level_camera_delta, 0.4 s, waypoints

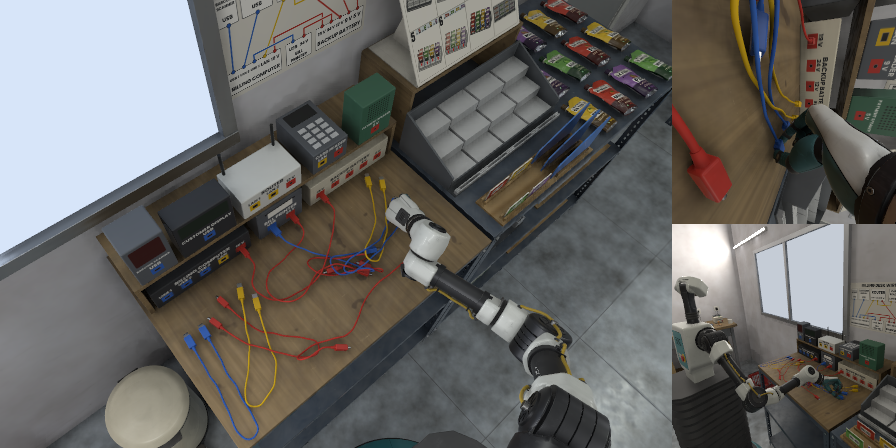R 242 1124 698, 39 70 59, -84 0 55, 3, tips 15 34 124, 16 60 126, 6 44 71, -10 40 63, -21 39 57. Base. Camera 1967, 4 86 51, 100 -5 0

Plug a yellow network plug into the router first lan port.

R502497501499495496497t503527489i505473488m500500495r500500497l500500497 B500500500
